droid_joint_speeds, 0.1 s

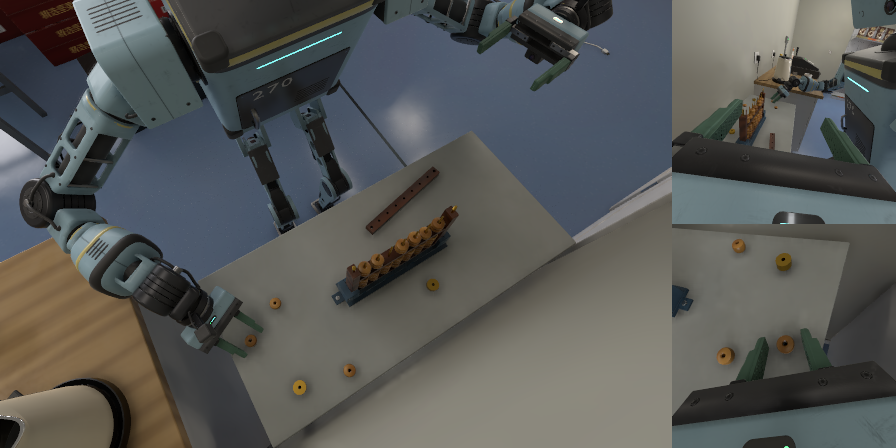R joints 28 59 -12 117 -121 54 0, 502 -341 839, 59 32 -74, 48 -88 0, 46. L joints 31 52 27 117 -42 80 -49, 374 306 1136, 14 -99 -7, -99 -14 -4, 110. Torso joints 416. Base. Camera 649 -208 1595, -34 19 -92, 51 86 -1

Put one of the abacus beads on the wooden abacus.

[0.00, 0.00, 0.00, 0.00, 0.00, 0.00, 0.00, 0.95, 0.00, 0.00, 0.00, 0.00, 0.00, 0.00, 0.00, 0.00, 0.000, 0.000, 0.000, 0.00]
